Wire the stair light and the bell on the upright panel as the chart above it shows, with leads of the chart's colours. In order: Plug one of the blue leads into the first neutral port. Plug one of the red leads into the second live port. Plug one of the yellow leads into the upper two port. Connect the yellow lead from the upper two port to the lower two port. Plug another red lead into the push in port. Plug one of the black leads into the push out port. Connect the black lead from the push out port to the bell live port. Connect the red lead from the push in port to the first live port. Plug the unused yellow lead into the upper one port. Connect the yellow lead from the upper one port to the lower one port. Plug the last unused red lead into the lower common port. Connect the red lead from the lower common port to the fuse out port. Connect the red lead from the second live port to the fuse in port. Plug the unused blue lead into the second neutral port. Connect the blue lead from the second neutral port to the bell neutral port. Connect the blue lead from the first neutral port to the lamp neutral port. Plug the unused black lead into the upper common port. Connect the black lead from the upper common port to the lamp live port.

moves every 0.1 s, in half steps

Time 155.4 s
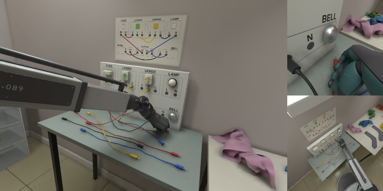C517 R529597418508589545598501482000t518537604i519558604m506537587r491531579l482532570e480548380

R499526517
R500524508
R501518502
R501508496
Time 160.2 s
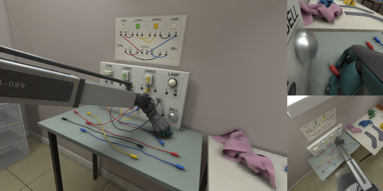C517 R538602414535588533556509418011t517527604i518567604m506537587r491531579l482532570e486551401

R501514502t500502500i500499501
R501514502t500505500i500497501
hold
Rt500504500i499498502
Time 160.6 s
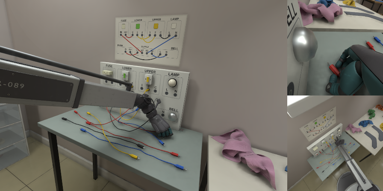C517 R538602414535588533556508418005t517530604i519563603m506537587r491531579l482532570e486552401

Ri500498502
Rt500502500i500498502
Rt500503500i500497502
Ri499502502
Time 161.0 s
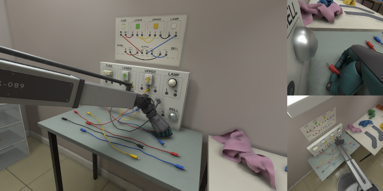C517 R538602414535588533556509418001t518532604i519560603m506537587r491531579l482532570e486552401

Rt500502499i500500501m500499499r500500498
Rt500505497i500497499m500498496r500499496l501499497
R502510501t500507496i501494498
Rt500506497m500498496r500499496l502499496
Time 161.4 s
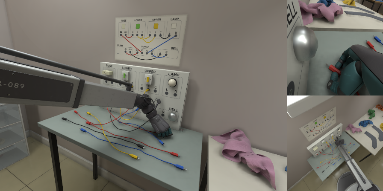C517 R538603414535588533556509418000t518535603i519559602m507535584r491531576l482532567e486552401

Rt500507498i501493498m500498496r500499496l502500496
Rm500498496r500499496l502500496
Rm500499496r500499496l501499496
R501508502m500499496r500499496l500499496
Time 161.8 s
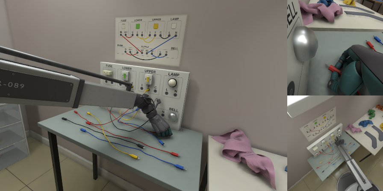C517 R538603414535588533556509418000t518536603i519559602m507533579r491529572l484531562e486552401

R502504501m500499496r500499496l500499496
R502498501m500499496r500499496
R502490501m500499496r500499496l501500497
R501484498t501506497i501492496m500499496r500500496
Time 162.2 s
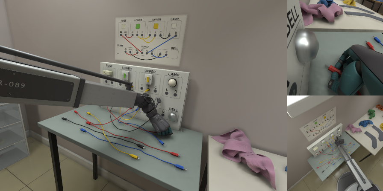C517 R538601414535588533556509418000t517536604i519559604m507532574r492528568l484530558e486551401

R496482485t501503498i501494497m500500496r500500496
R487482470498500501500t501501499i501496498l500501500
R477480457498498499500m500501499r500501498l500501502
R468478445497494497500m500501501
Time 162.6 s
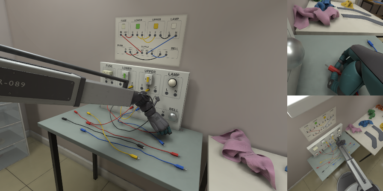C517 R534597407535588533557508419000t518536604i519559604m507532571r492529566l483531557e483547395

R451476437495490495500m500501502l500500503
R436476435493488491500
R425478440491486490500i501495497
R417482449489484491500t501502498l501500501
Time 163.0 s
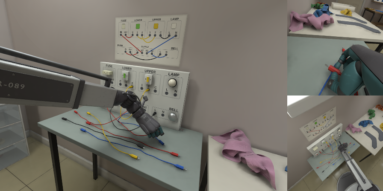C517 R520592393537587531566499424000t518536604i519559604m507533573r492529566l483531558e467544380

R410484461489484491500t501503498i501494496m500500499r500500497l501500500
R404486471491482490500t501504498i501493496m500500498l501500499
R404488484491482490500t500505497i501492495
R404490498489482491500t500506497m500499498
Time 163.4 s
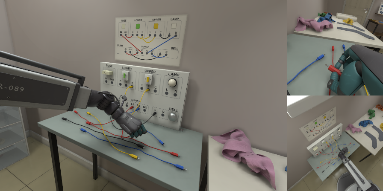C517 R498589388540586530575488434000t518536604i519559603m507533571r492529565l483531557e444542370

R412490527489482491500
R422492554488480489500
R423494566488480489500
R421494566489482491500
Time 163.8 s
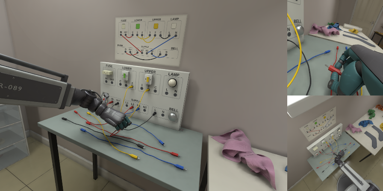C517 R480586398544585529581476447000t517536604i519559603m507532570r492529565l483531557e426543374

R418494561489482491500
R416494557489480491500
R415494553488476489500
R422494555488476487500
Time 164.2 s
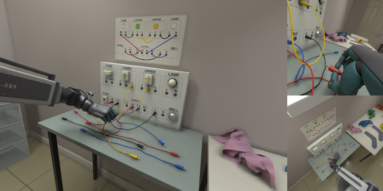C517 R461585410547584528586464463000t517536604i519559603m507532570r492529565l483531557e410545380

R450496573488480489500
R483498594492486494500
R515500602497492497500
R532502599
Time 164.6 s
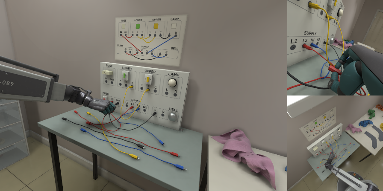C517 R458584430549582528586458473000t517536604i519559603m507532570r492529565l483531557e405547394

R547504591
R555504582
R551504569
R543504554t501508496
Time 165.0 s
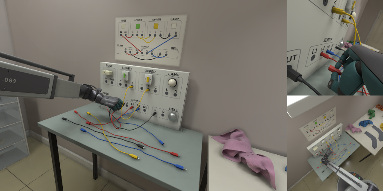C517 R468585446549583528586458473000t517536604i519559603m507532570r492529565l483531557e413549412

R532502541
R522500527t501507497i501493497
R512500513t501506497i501494497
Rt501503498i501496498
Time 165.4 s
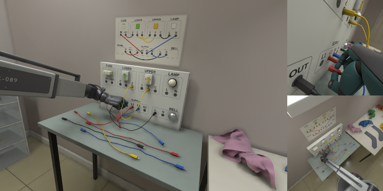C517 R472585452549582528587458473000t517536604i519559604m507532570r492529565l483531557e418550418

Ri501496498m500500502l500500502
Rr499501499
Rm500501503r499501500l501500503
R505500503498502501500
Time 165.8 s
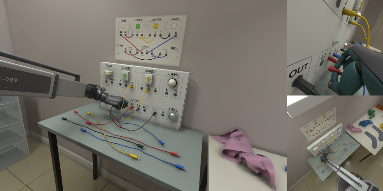C517 R472585451549582528586458473000t517536604i519559604m507532572r492530566l483531558e418550418

R507500509498506501500
R507500510
R507500509
R506500507
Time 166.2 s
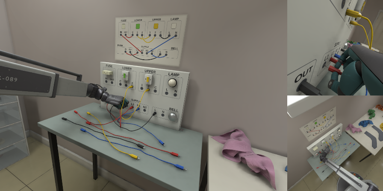C517 R473585453550583526586458471000t517536604i519559604m507533573r492530566l483531559e418550421

R506500507
hold
hold
hold
R502500501t501505498i501493496r500500499
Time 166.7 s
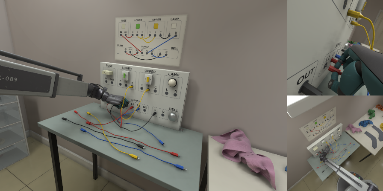C517 R474585454550583526586458471000t517536604i519559604m507533573r492530566l483531559e419550422

R503500503t501507497i501491495m500500499r500500498l500500501
R505500509m500500498r500500497l500500499
R508500512t502508496i502490495
Rt503510495i503489493m500500498l501500499
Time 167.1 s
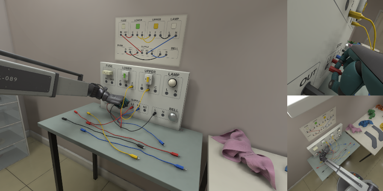C517 R474585455550583526586458471000t516536604i519559604m507533572r492530565l483531558e419550423

Rt503512494i502488492
Rt503513493i501486491r500499498
Rt503516490i496486490
Rt503512493i497486490r500500499
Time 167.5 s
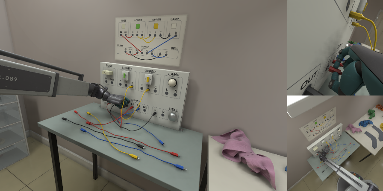C517 R474584456550583527586458470000t516537604i521558603m507533571r492529564l483531557e420550424

R501504504t502504498i502496498
R503502503t501499500i506500500r500501500l500500501
Ri505501500
R502504501t500498500i503500500
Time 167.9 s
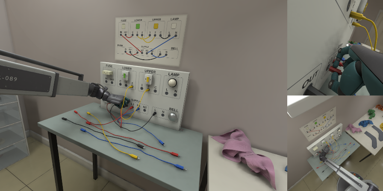C517 R474584456550583527586458470000t516536604i525559603m507533570r492529564l482531557e419550424

R501504496t500498500i501501500
R499504490t500498500i499502501m500500505r499500503l500500503
R496506485t501499500i496502501m500501508r499499505l500500505
R495508481t501502500i494502501m499503516r499502513l500502513
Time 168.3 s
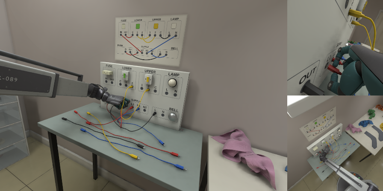C517 R473586454550583526586458471000t516534604i525562604m507533574r492529567l482531559e419550422

R495506483t501505500i493501500
R497504488
Rt500504500
hold
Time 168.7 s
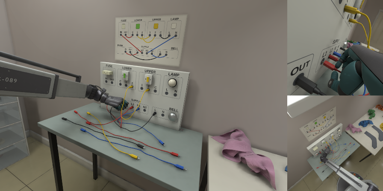C517 R472587452550583526586458471000t517539604i518563604m506536587r491532578l482532570e418551420

hold
hold
Rt500501499
R504500501
Rt500501500
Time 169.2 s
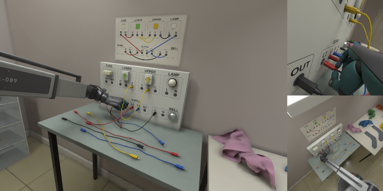C517 R473587452550583526586458471000t517540604i518563604m506536587r491532578l482532570e418551420

R502500501t500501500
R503500503t501501498i501496498m500500499r500499498l501500500
R504500507t502505495i502491496m500499496r500499496l501499496
R505500509t501504497i501493497m500498496
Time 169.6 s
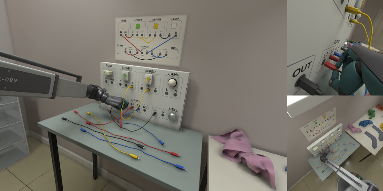C517 R473587452550583526586458471000t517540602i519561603m506535584r491531577l482532568e418551421

R505500511t501506497i501493497m500498496r500499496l502499496
R508500512t501507496i501492496m501498496r500499496l502500496
R508500512t503509495i502491495m501499496r500499496l501500496
R508502512t503510495i502490494m500499496r500499496l501499496
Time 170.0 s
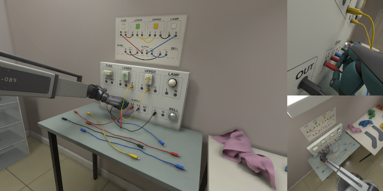C517 R473586453550583527586458470000t515540601i519560603m507533580r492530572l484531563e419551422

R508502512t504511495i502489494m500499496r500499496l500499496
Rm500499496r500499496l500500496
Rm500499496r500499496
Rm500499496r500499496l500500498
Rm500500496r500500496
hold
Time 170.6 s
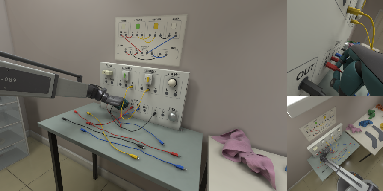C517 R473586454550582527586458470000t515541601i519559603m507532573r492528567l483531558e419551422

R507500510
R510500512m500500498r500500497l501501500
R510500512
R510498512
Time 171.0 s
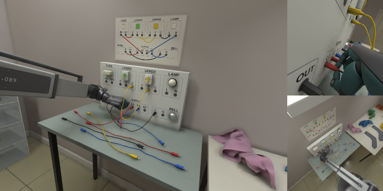C517 R474586454550582527586458470000t514541601i519559603m507532571r492529565l483531556e419551422

hold
hold
R499500496
R494500487t504506497i501493496m500500503r500500502l501500503
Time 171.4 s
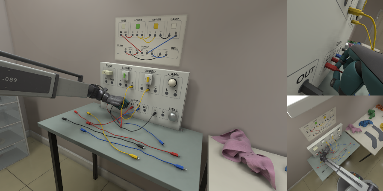C517 R474586454550582527586458471000t515541602i519559603m507532570r492529565l483531556e419551422

R494498487t502497501i500501500m500502511r500501506l500500505
R495496491t500490503i499506502m500502510r500500508l499501512
R495492489t499489501i499508502r499502510l499500508
R491488484t500496501i500502501m499501503
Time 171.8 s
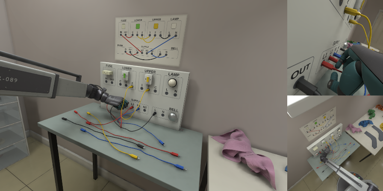C517 R473585452550583526586458471000t518534604i518563604m507534580r492529574l483531565e418550420

R485484477500502500500t500497500i500501501m499501503r499502504l500501502
R480480466t500497500i499502500r500501502l500501505
R475474449504510501500m500501503
R473472435507520504500m500501503l500501502
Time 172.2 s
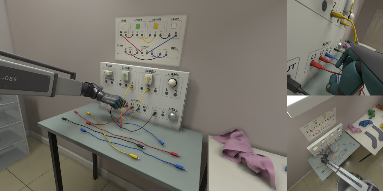C517 R468581444551582526585458467006t518530604i518566605m506535583r491531578l482532569e414546413

R478476423510528505500i500501500m500501503l500500501
R485480413512532507500m500501503
R495488410512534507500l500500501
R504496413512536507500
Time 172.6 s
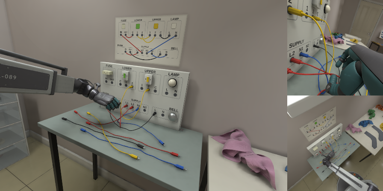C517 R464577426552582522577466446008t517529604i518567605m506536587r491531579l482532570e410540403

R512502418512536507500
R514506419512536505500
R519510422512536505500
R524514423512536507500
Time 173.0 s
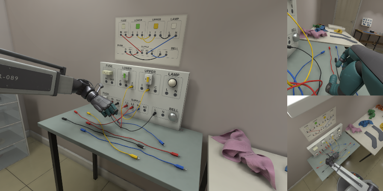C517 R467578408554583517561475425008t517529604i518567605m506536587r491531579l482532570e414539395

R527516426512536507500
R527518428512536507500
R530518429512536507500
R530520431512534507500
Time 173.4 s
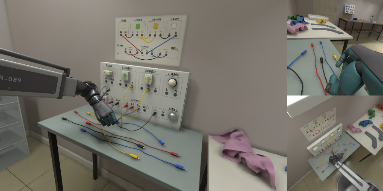C517 R472581392553584511540487409008t517529604i518567605m506536587r491531579l482532570e423538387

R531522433512534507500
R531524435512534507500
R532524439512534505500
R532524443512534505500
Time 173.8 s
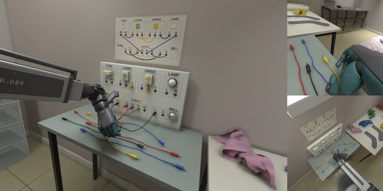C517 R479587377552585506516498401008t517529604i518567605m506536587r491531579l482532570e434539380

R531526449512534507500
R531526454510532507500
R527524465510528505500
R521522477507522504500
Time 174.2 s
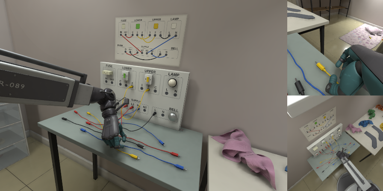C517 R485592367549587502492507401008t517529604i518567605m506536587r491531579l482532570e445541375

R516518485505514503500
R512514492502508501500
R507508496
hold
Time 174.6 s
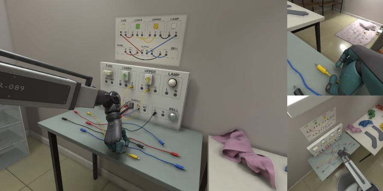C517 R487595365548588501485509402008t517529604i518567605m506536587r491531579l482532570e450543374

hold
hold
R512504499500502500500
R522506496
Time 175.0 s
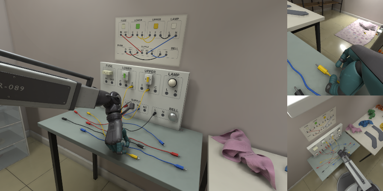C517 R489596365548588500484509402008t517529604i518567605m506536587r491531579l482532570e451543374

R529512494500502500500
R531516491500504500500
R527520492
R520524496
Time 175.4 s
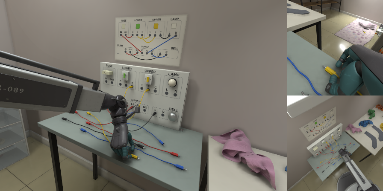C517 R494600363548588499482509402008t517529604i518567605m506536587r491531579l482532570e456546374

R514522498
R508518498
R504514499
R502512501t500502500i500499501
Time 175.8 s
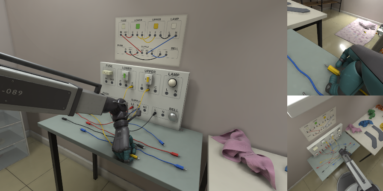C517 R496603363548588499482509402007t517529604i518565603m506536587r491531579l482532570e458550374

R502512501t500505500i500497501
R503512503
Rt500504500i500498502
Ri500498502
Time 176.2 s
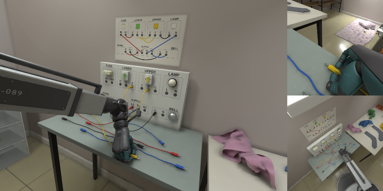C517 R496603363548588499482509402000t518533604i519560602m506536587r491531579l482532570e458550374

Ri500498502
Rt499499500i499501502
Rt500502499i500499501m500500498r500499497l500500499
Rt500505497i500497499m500498496r500499496l501499496
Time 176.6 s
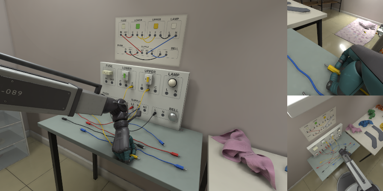C517 R496603363548588499482509402000t518534603i519559602m506536586r491531578l482532569e458550374

Rt500507497i500496499m500498496
Rt500506497i501494498m500498496r500499496l502499496
Rt500507498i501493498m500498496r500499496l502500496
Rm500498496r500499496l501500496
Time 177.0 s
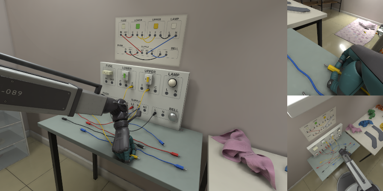C517 R496603363548588499482509402000t518536603i519558602m506533581r491530574l484531564e458550374

Rm500499496r500499496l501499496
R502502501m500499496r500499496l500499496
R502496501m500499496r500499496
R502490501m500499496r500499496l500500498
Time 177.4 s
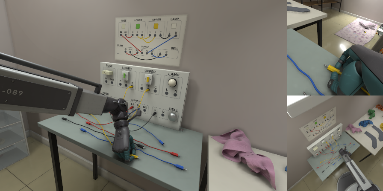C517 R496602363548588500482509402000t518536604i519559603m507532576r492529570l484530559e458550374

R500482500t500505497i501494497m500499496r500499496l500501498
R501472502498498501500t500502498i501496498m500500496r500500496
R502462506496496499500l500501500
R499450513491490496500t501501499m500501499
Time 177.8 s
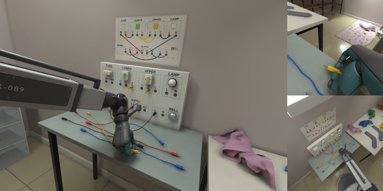C517 R496595364548588499485507401000t518536604i519559604m507532572r492528566l483531557e457545374

R497438518486482494500m500501501r500501498l500500502
R498428528481476491500
R496424538478474490500t500503498i501495497m500501500
R497424547478472488500t500504497i501494496m500500498r500500497l501500500
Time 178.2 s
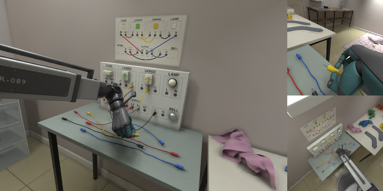C517 R494579370554584495503493400000t518536604i519559604m507533573r492529566l483531558e450536379

R497428549476470488500t500505497i501493496
R496434553476470488500i501493496
R498440557478472488500t500506497i501492496m500500499
R497444561478472488500
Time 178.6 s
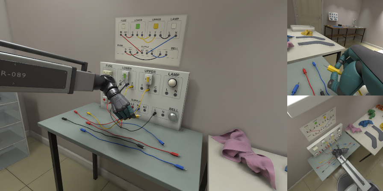C517 R493564382562578494522475406000t518536604i519558603m507533571r492529565l483531557e442531387

R497450563476470488500t501506497m500500499
R499456563476470488500
R500460565478470488500
R500466566478470490500
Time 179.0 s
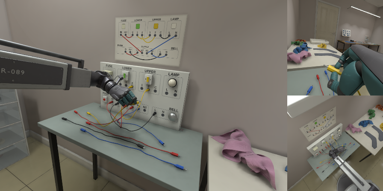C517 R493554396570571495539456419000t518536604i519558603m507533570r492529565l483531557e435529395

R501472568478472490500
R501476568478472488500
R501482568478470488500
R503486568478470490500
